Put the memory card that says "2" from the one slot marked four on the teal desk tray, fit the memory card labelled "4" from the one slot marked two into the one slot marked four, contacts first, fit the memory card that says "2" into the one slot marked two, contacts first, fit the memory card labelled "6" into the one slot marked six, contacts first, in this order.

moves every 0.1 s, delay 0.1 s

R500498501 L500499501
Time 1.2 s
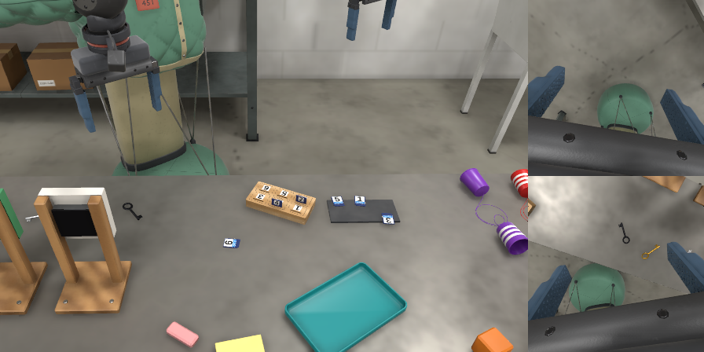C539 R441606418500600500420500440110e319569449 L563604515500600500420500440110e589565639

R502500502500501500500
R506502502501502501500
R513506503503505502500
R521510504505508503500
R530515506507511504500
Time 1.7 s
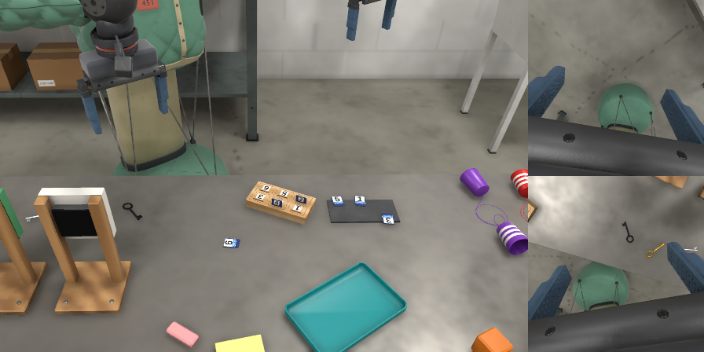C539 R445608419498600503417500444110e323569448 L563604515500600500420500440110e589565639

R537519507509514505500
R541521507510515505500e554505488
R542521507511515505485e553507490
R542522507511516504500e553511491
R542523507511516503470e552516492
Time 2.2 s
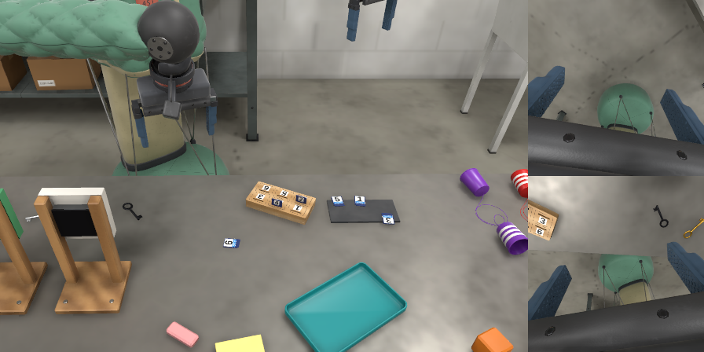C539 R465619422492597522406500467108e344571443 L564604515500600500420500440110e589565638

R542523507511516502500e549518494
R541521507511516501484e545519496
R542522507512516501500e546523497 L498498501
R541522507512516500485e544524498
R541522507511516499500
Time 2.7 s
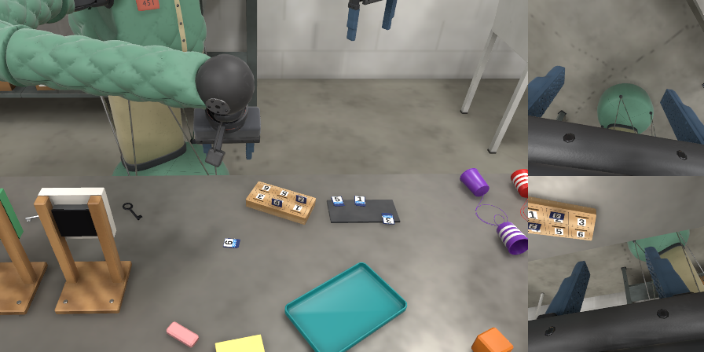C539 R487631425497590544400499495053e366578441 L564604516500600500420500440110e589565639

R542523507511516498485
R542523507512516498500
R542525507512516497500
R539526506511515496500
R538530506510515496500e530533505
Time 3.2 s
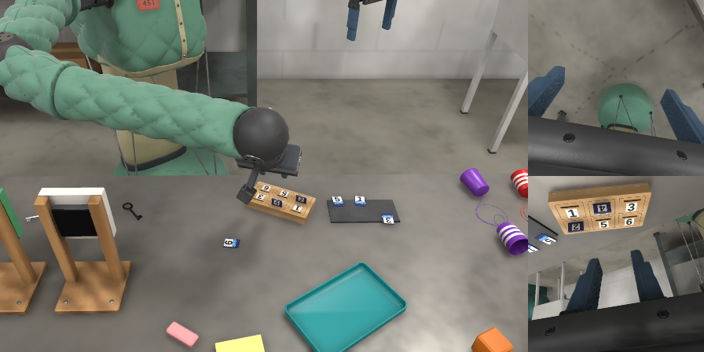C539 R510644429514579560403499524034e382591442 L564604516500600500420500440110e589565639

R530528504508512497500e526528506
R520526504505508497500e520525505
R511520502503505497500
R504516501
R501506500
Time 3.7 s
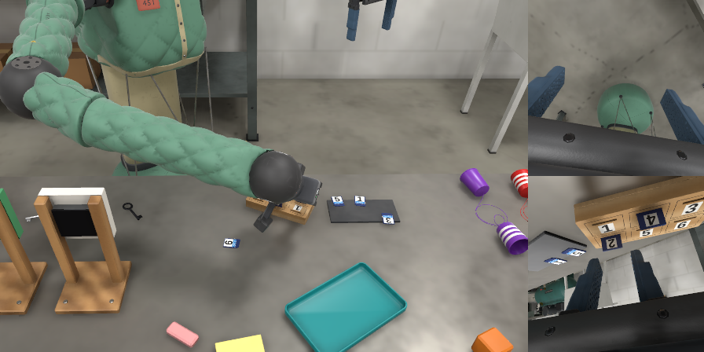C539 R522659431527570566408499539034e390603443 L564605516500600500420500440110e589565639

R499502501
hold
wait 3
R498498500
R497497500
hold
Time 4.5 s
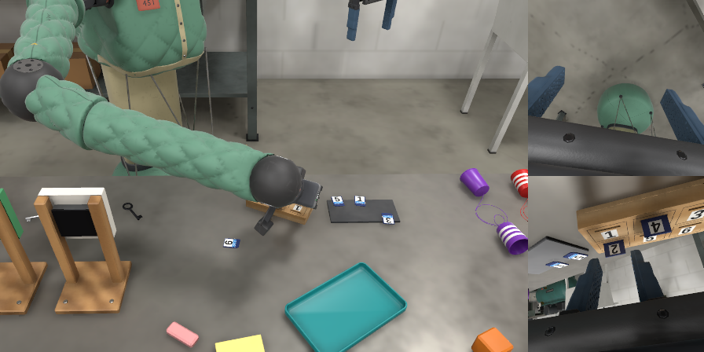C539 R522660431528571565408500539034e390604443 L564604516500600500420500440110e589565639

R498497501
hold
hold
R499502500500501500500
R499505499
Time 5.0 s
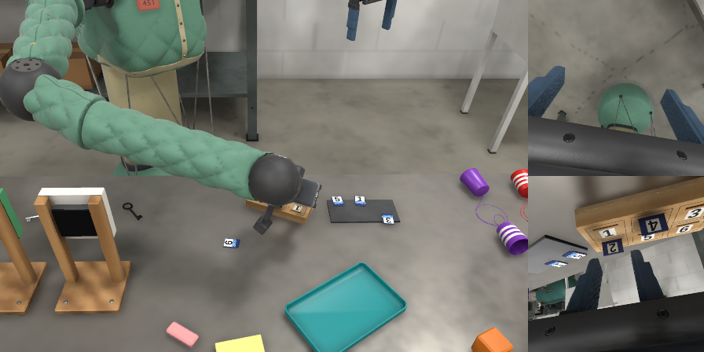C539 R522659431528571565408500539034e389604443 L564604516500600500420500440110e589565639

R499508499
R499508500
R499507501
R499504501499500500500
hold
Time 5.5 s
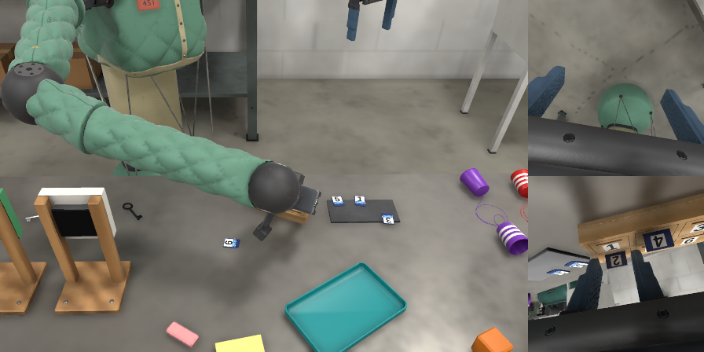C539 R522664431528570565408500540034e390606444 L564604516500600500420500440110e589565639

hold
R498499500
hold
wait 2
R499498500500500500466
hold
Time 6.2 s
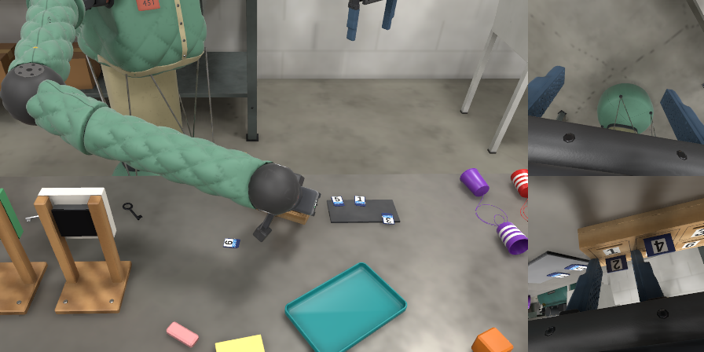C539 R522664431528571565408500540034e390606444 L564604516500600500420500440110e589565639

hold
hold
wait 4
R499496501
R499493501
R499487501
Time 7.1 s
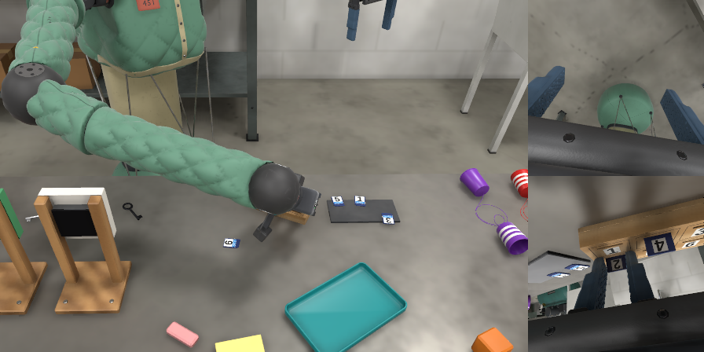C539 R522664431528571565408500540023e390606444 L564604516500600500420500440110e589565639

R498481500
R499476496497500501500
R501473491494500503500
R504477484489500505500e524477505 Le500503493
R505483477485500507500e528474507
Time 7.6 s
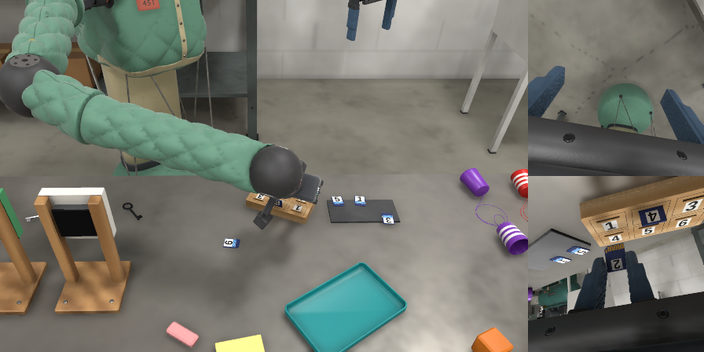C539 R522655429527574562408500540023e390601443 L564604516500600500420500440110e589565639

R505490474482500508500e531476508
R505494473481500508500 L499498500
R505496472481500508500
R505499472481500508500
R505498472481500508500
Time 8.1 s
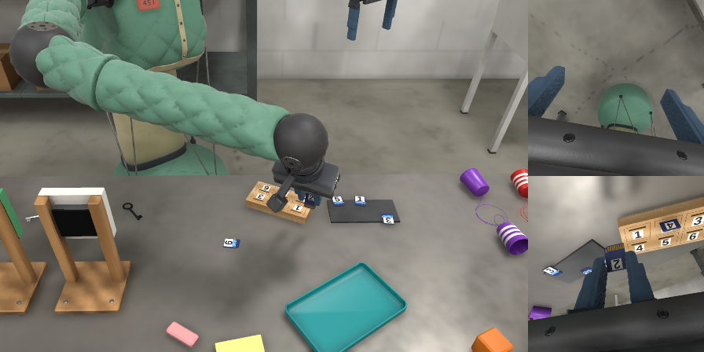C539 R526651416516592536408500540023e401586446 L564604516500600500420500440110e589565639

R505499473481500508500
R506498472480500509500
R506499472480500509500
R505498473481499508500
R505499473481499508500
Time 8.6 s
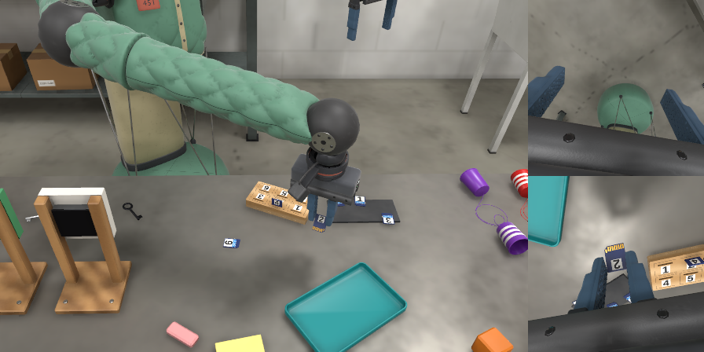C539 R530650401501600504408500540023e413578452 L564604516500600500420500440110e589565639

R505500473481500508500
R505500473481500508500
R505501472480500508500
R505504473480500508500
R505507473481500508500
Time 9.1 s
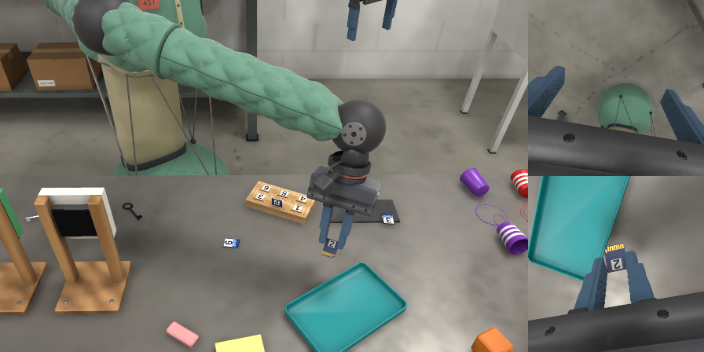C539 R533651386488595471408500539023e427576459 L564604516500600500420500440110e589565639

R505510473481500508500
R505516475482500508500
R504522478483499508500
R501525485487499506500
R499526491491500503500e528553521 Le500503493
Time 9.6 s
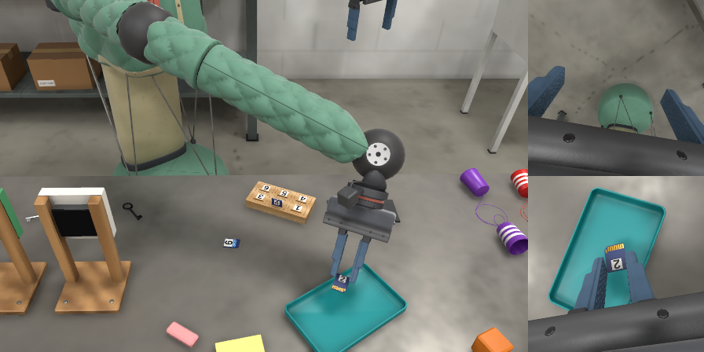C539 R537658372475578443408500540023e443586469 L564604516500600500420500440110e589565639

R498521497495500501500e521549516
R496515500
R496509502
R497506502
R497503502
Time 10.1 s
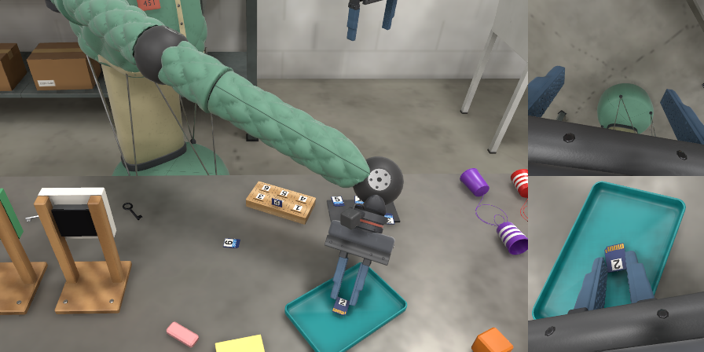C539 R538668369473572436408501539023e447598471 L564604516500600500420500440110e589565639

hold
R497499503
hold
R497499503500500500511
hold
hold
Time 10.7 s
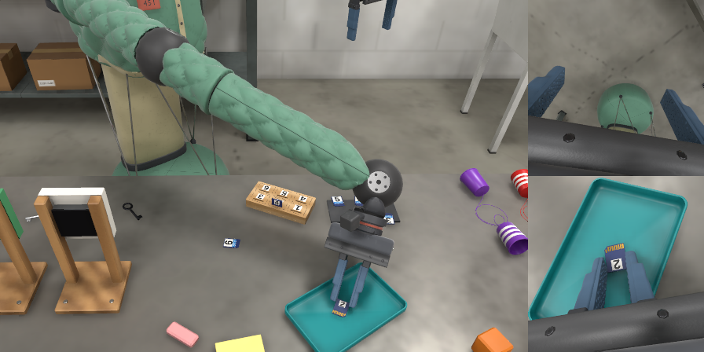C539 R538669369473572436408500539023e447599472 L564604516500600500420500440110e589565638

hold
hold
hold
R497495503
R497490503
R496481504501500499500
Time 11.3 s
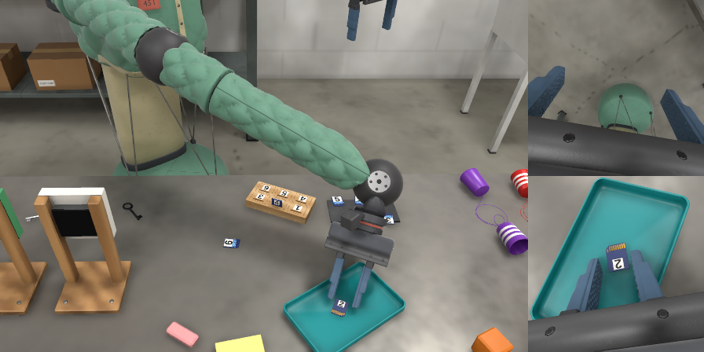C539 R538668369473572436408500539034e447598472 L564604516500600500420500440110e589565638

R495473507502500499500
R491469516506500497500
R487468528509500495500
R480473536513500494500
R478481544516500494500 L498498500
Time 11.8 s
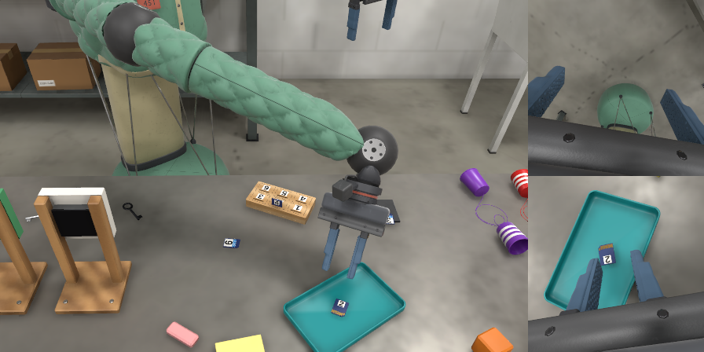C539 R534655378477579443408501539034e436584464 L564604516500600500420500440110e589565638

R476488549517500493500
R477494550517501493500 L499499500
R475497551518501492500
R476500551518500493500
R475502551519500493500
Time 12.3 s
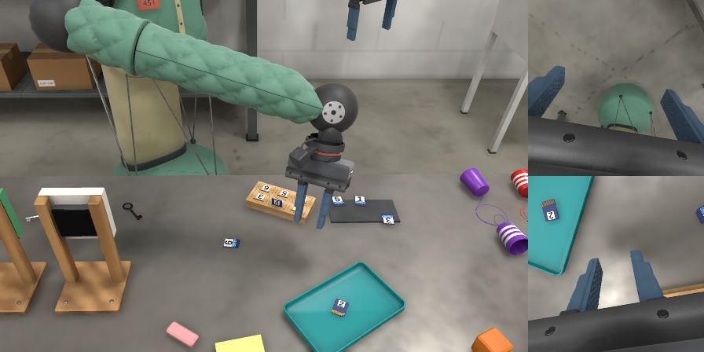C539 R522651402488594468408501539034e410572451 L564604516500600500420500440110e589565639

R476506551518500493500
R478510546517501493500e470518489
R481514540515501494500e476518492
R486518529511500496500
R490520520507500497500
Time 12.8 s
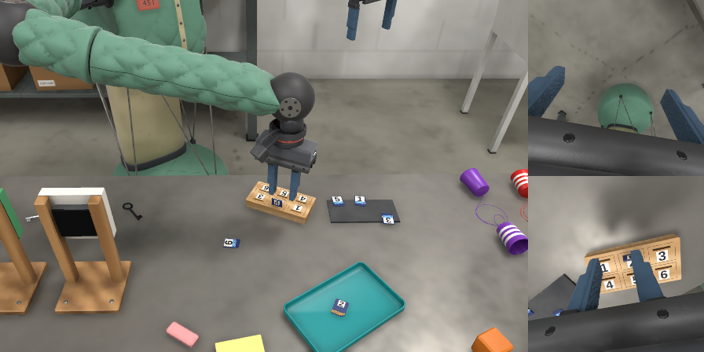C539 R511655425498600495408500539034e389576444 L564604516500600500420500440110e589565639

R495515510504500498500
R497510504
R498504501
hold
hold
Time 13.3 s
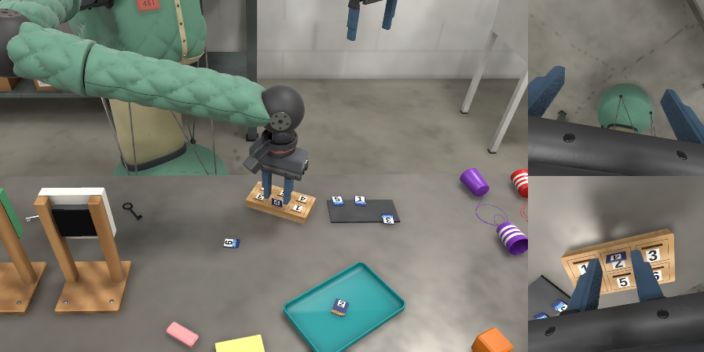C539 R509661429500600500408500539034e385581443 L564604516500600500420500440110e589565639

hold
hold
hold
R500499501
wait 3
R499501500
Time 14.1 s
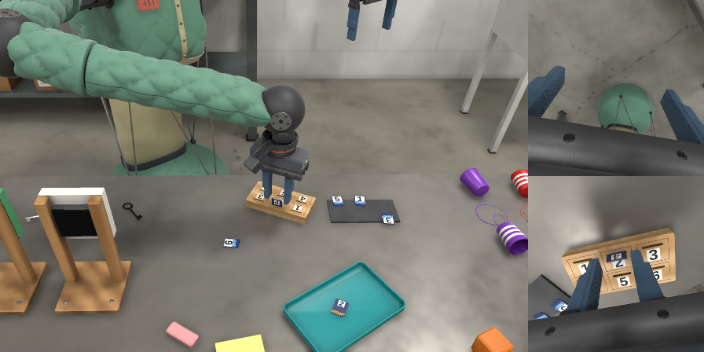C539 R510662429500600500408500539034e385581443 L564604516500600500420500440110e589565639

R499503500
R498505500
R498505500
R499504501
R499502501
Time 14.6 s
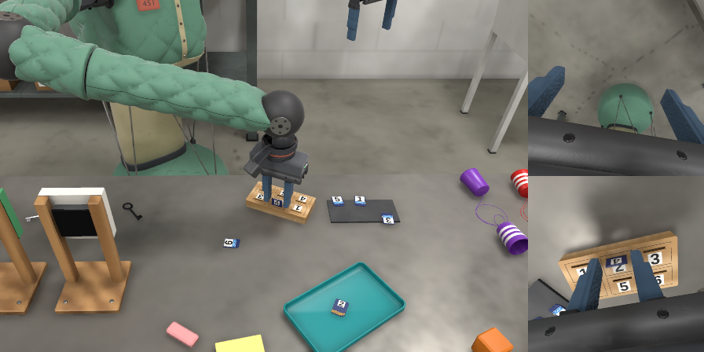C539 R509664429500600500408500539034e385582443 L564604516500600500420500440110e589565639

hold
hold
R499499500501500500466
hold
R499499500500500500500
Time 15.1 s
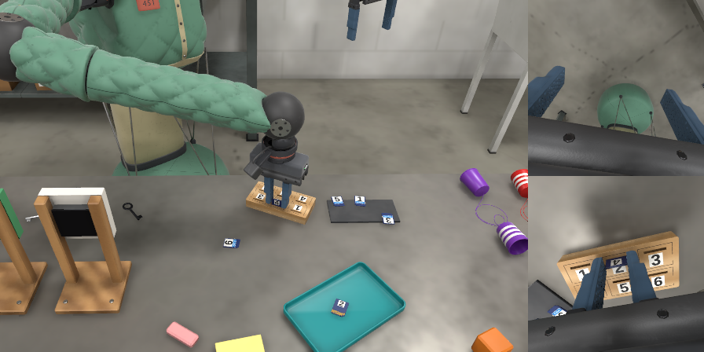C539 R509665429500600501408500539023e386583443 L564604516500600500420500440110e589565639

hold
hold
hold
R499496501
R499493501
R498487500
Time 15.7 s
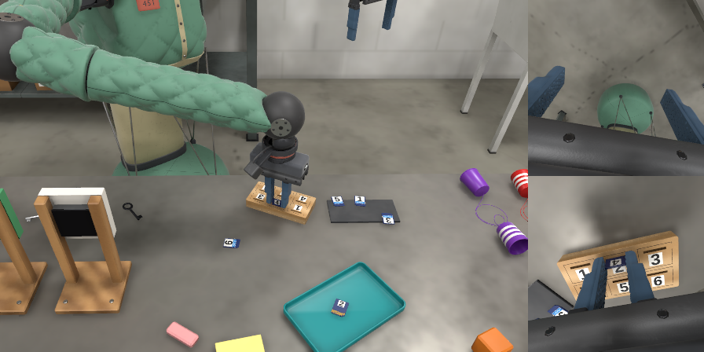C539 R510664429500600501408500539023e386582443 L564604516500600500420500440110e589565639

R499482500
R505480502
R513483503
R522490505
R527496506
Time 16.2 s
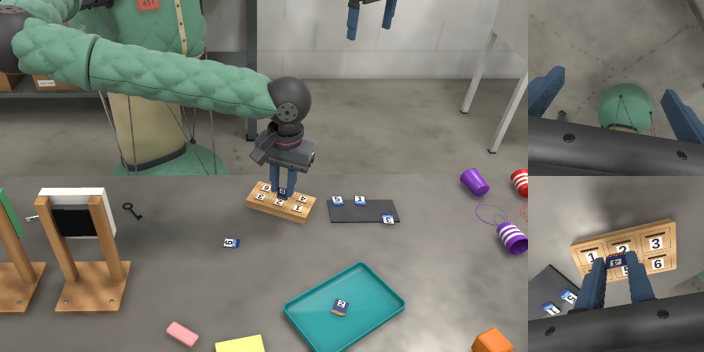C539 R513657430500600501408500539023e387579444 L564604516500600500420500440110e589565639

R524502506
R517506504
R509507502
R503505501
R499503501
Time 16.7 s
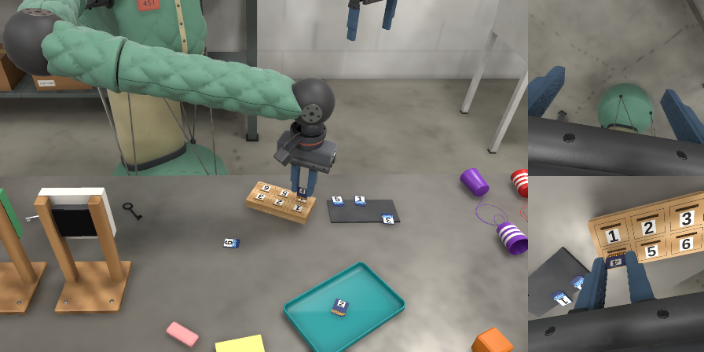C539 R523659432500600501408500539023e398581446 L564604516500600500420500440110e589565639

hold
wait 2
R499498500
hold
R498498500
hold
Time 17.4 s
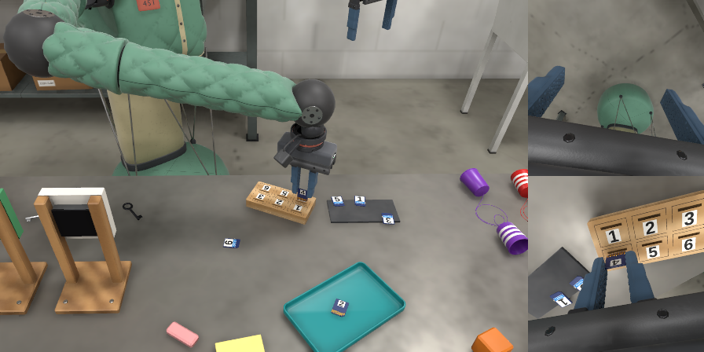C539 R523660432500600501408500539023e398582446 L564604516500600500420500440110e589565639

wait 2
R499499500
R499501500
hold
R498501501e508503502
R498501501
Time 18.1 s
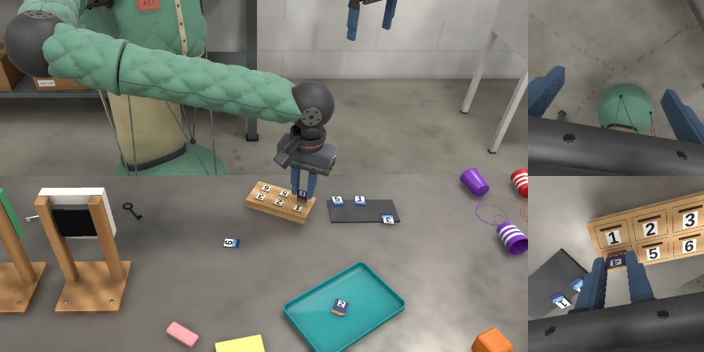C539 R523660432500600501408500539023e398582446 L564604516500600500420500440110e589565639

R499501501
R499501500
hold
hold
hold
R498499501499500500500
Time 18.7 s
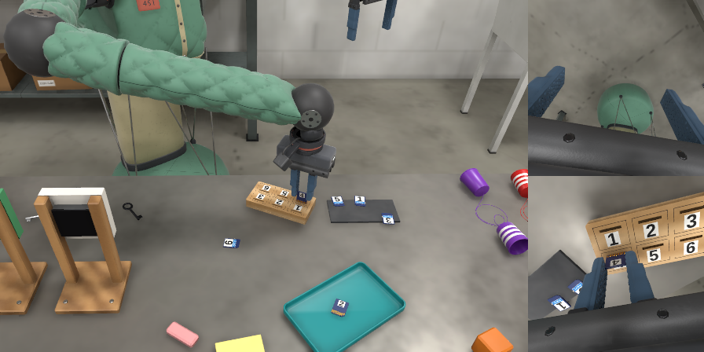C539 R523662432500600501408500539023e398582446 L564604516500600500420500440110e589565639

R498501501
R498504501
R499506500
R499505500
R499504500
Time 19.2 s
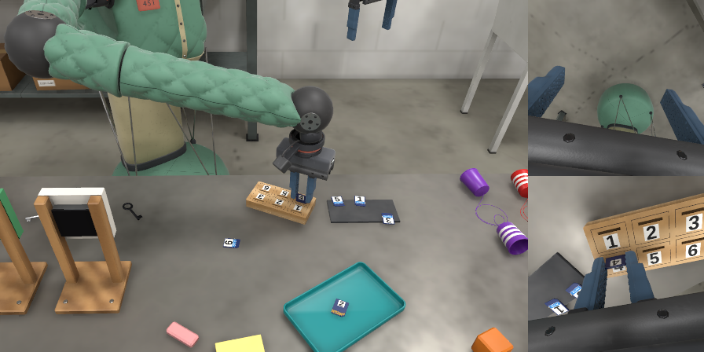C539 R523664432500600500408500539023e399582446 L564604516500600500420500440110e589565639

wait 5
R499500501
hold
hold
R499500501500500499511
hold
R498500501500500500500
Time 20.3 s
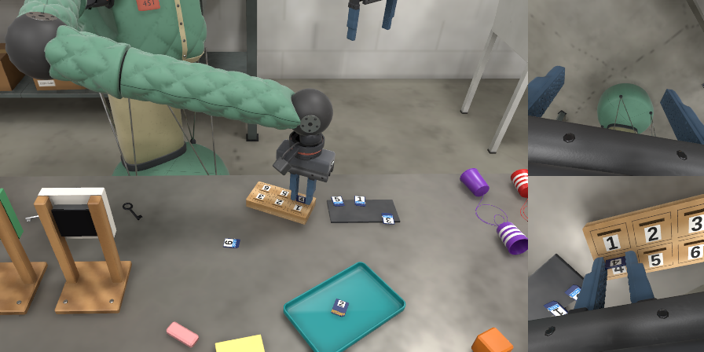C539 R523665432500600499408500539023e398583446 L564604516500600500420500440110e589565639

hold
R499498500
hold
hold
hold
R498495500
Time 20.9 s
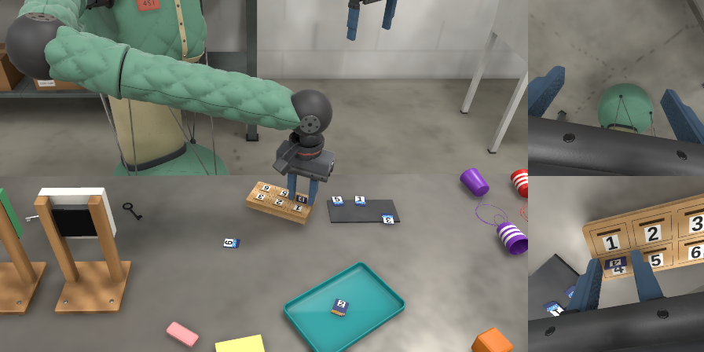C539 R523665432500600499408500539034e399583446 L564604516500600500420500440110e589565639

R499492500
R499487500
R499483500
R500478493497500501500
R502475484494500502500
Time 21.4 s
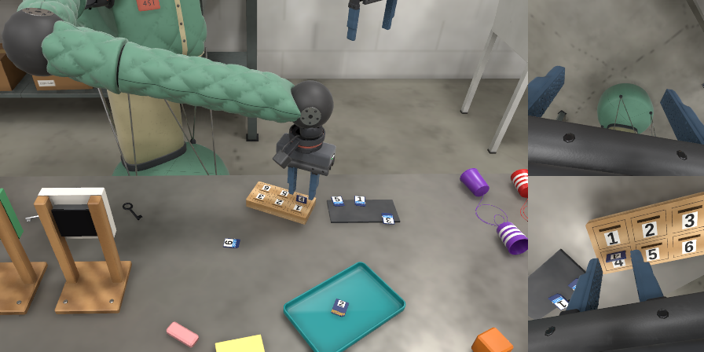C539 R523660432500600499408500539034e398581446 L564604516500600500420500440110e589565639

R506476469490500505500
R509481455485500507500
R511488447482500508500
R511493443481500508500
R511497442481500509500e551506521
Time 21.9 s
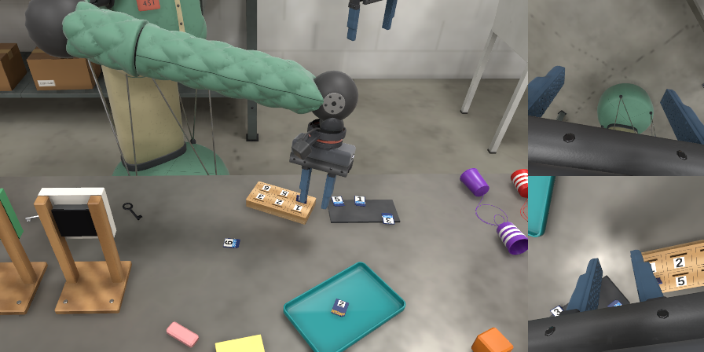C539 R528651411490597476408500539034e408574451 L564604516500600500420500440110e589565639

R511499443480500509500
R512502442480500508500
R511508444480500508500
R509515448481500508500
R508521456484500507500
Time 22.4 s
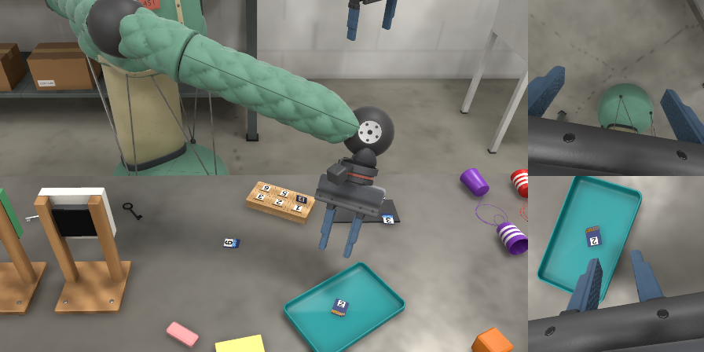C539 R535653382476581447408500540034e431579461 L564604516500600500420500440110e589565639

R504524470488500505500
R501524483492499503500
R498518493
R497513499
R497504501499500500500 L498498500
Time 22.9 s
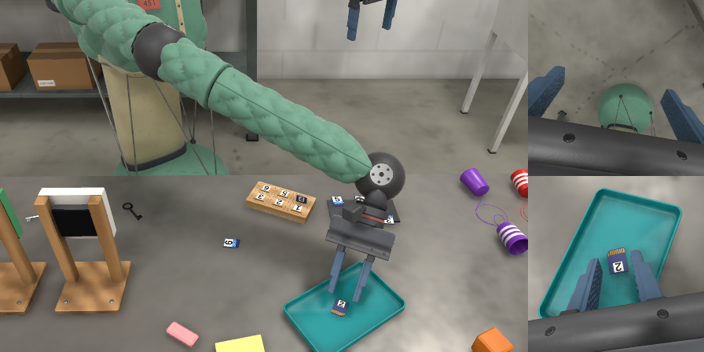C539 R537665369472571436408499540034e447596471 L564604516500600500420500440110e589565639

hold
hold
R497499502
hold
R497502503
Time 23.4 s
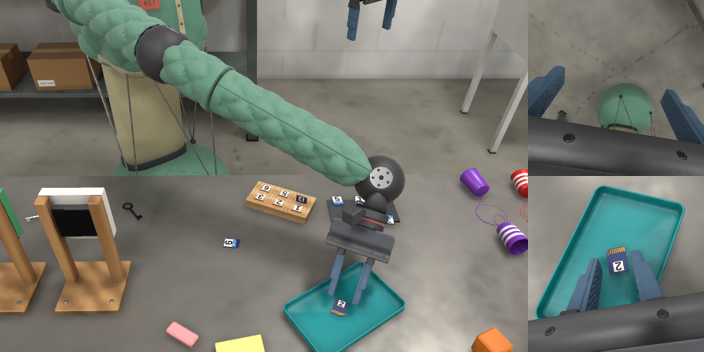C539 R538666369471571435408499540034e448597472 L564604516500600500420500440110e589565638

R498504503499500499500
R498505503
R497503502
hold
hold
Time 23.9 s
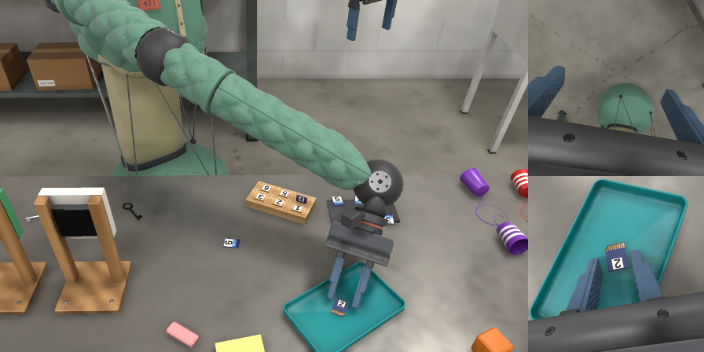C539 R538669370472570435408500540034e448599472 L564604516500600500420500440110e589565638

R496500502500499500466
hold
hold
hold
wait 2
R497496502
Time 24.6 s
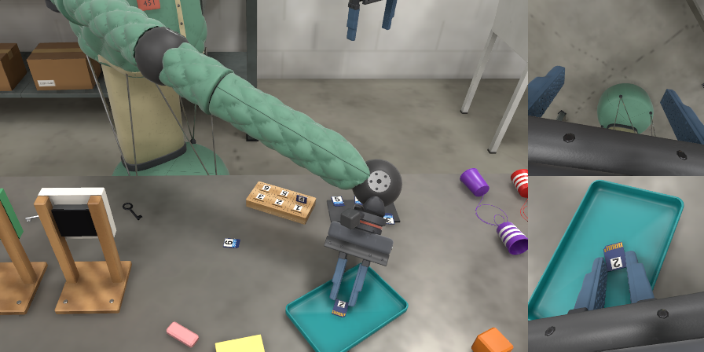C539 R538669370472570434408500539023e447598471 L564604516500600500420500440110e589565638

R497491502
R496479503502501499500
R495470507504501498500
R491466514510500496500
R488469521515500494500
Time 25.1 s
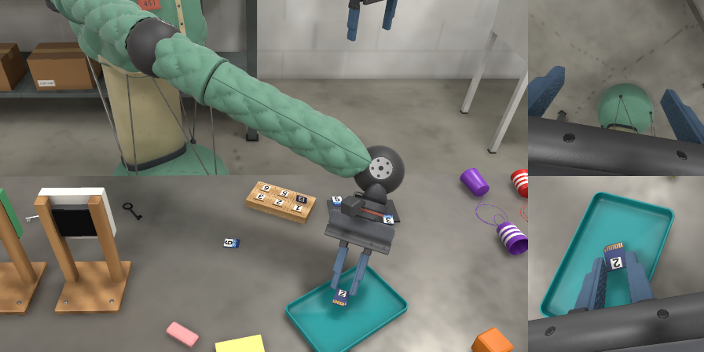C539 R537660371473573437408500540023e444593469 L564604515500600500420500440110e589565638

R486476524518500492500
R486485527519500492500
R486491527520500492500
R487493527520500492500
R487495527520500492500
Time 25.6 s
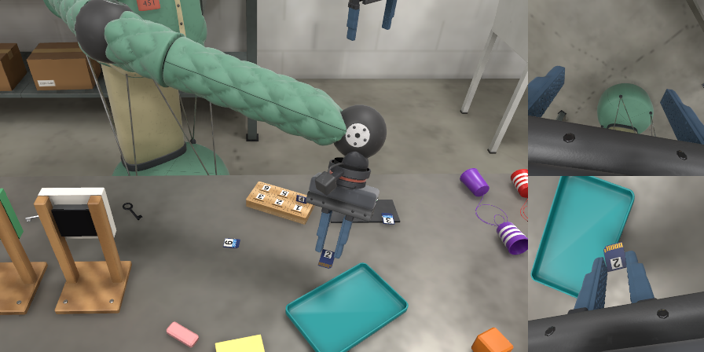C539 R530651384484592464408499539023e426580458 L564604516500600500420500440110e589565639

R486497528520500492500 L499498501
R485499528520500492500
R485499527520501492500
R486500527520501492500e485516492
R486501527520500492500
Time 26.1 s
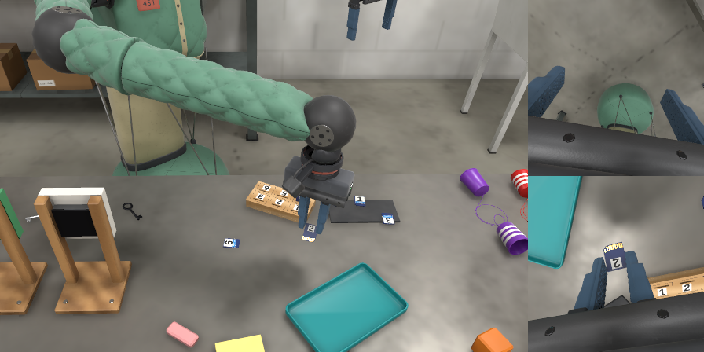C539 R524650398497600498408498539023e409581450 L564604516500600500420500440110e589565639

R487500528520500492500
R486500527520501492500 L498499500
R486500527520501492500
R485500527520500492500
R486500528520500492500
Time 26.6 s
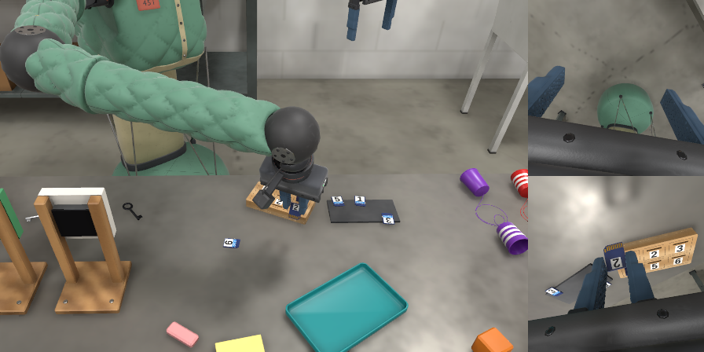C539 R517650412510594531408497539023e395589445 L564604516500600500420500440110e589565639

R486501527520501492500
R487505526519501493500
R488509524518500493500
R490514520515500494500
R492517514511501496500
